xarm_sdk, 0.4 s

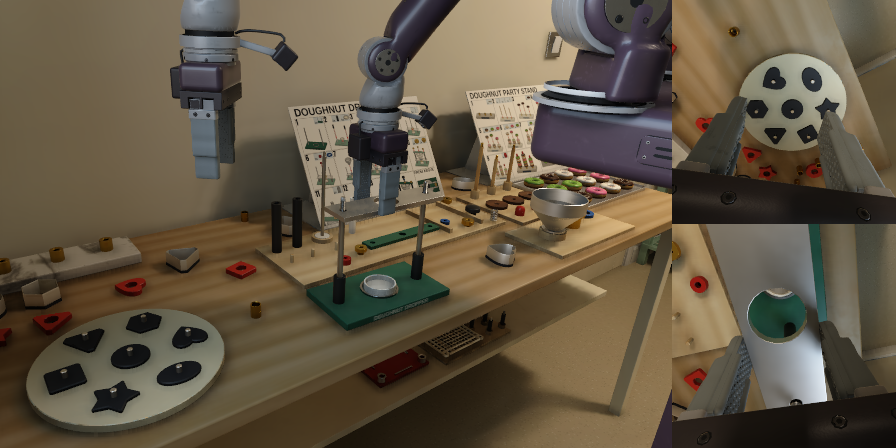R 360 209 190, -1 -1 -100, -97 23 0, 58. L 406 480 297, 0 1 -100, -64 77 0, 61. Base. Camera -142 841 480, 63 -68 -38, -72 -69 3
right.set_servo_cartesian([360.0, 208.6, 189.9, 179.8, -0.5, -103.0])
right.set_gripper_position(522)
left.set_servo_cartesian([405.8, 479.5, 296.7, 179.9, 0.4, -140.4])
left.set_gripper_position(550)
base.move(0.0, 0.0, 0.0)

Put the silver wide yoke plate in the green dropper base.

right.set_servo_cartesian([359.5, 209.0, 145.8, 179.8, -0.5, -103.0])
right.set_gripper_position(416)
left.set_servo_cartesian([405.8, 479.6, 296.5, 179.9, 0.4, -140.4])
base.move(0.2, 0.2, 0.0)
